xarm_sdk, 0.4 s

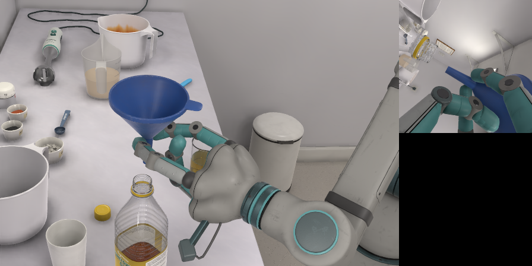R 521 79 338, 69 -72 -1, 6 4 100, 29, tips 0 33 120, 17 11 182, -17 10 182. Camera 572 697 776, -16 -82 -55, -99 14 8
arm.set_servo_cartesian([520.6, 79.2, 337.9, 90.6, 4.2, 43.7])
arm.set_gripper_position(135)
arm.move_thumb(0.0, 33.3, 120.2)
arm.move_index(17.4, 10.7, 182.3)
arm.move_middle(-16.7, 10.1, 182.2)

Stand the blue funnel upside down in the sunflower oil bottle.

arm.set_servo_cartesian([525.2, 83.3, 327.6, 91.0, 2.0, 45.2])
arm.set_gripper_position(65)
arm.move_thumb(0.0, 33.2, 120.9)
arm.move_index(11.4, 10.2, 180.3)
arm.move_middle(-11.3, 9.2, 180.2)
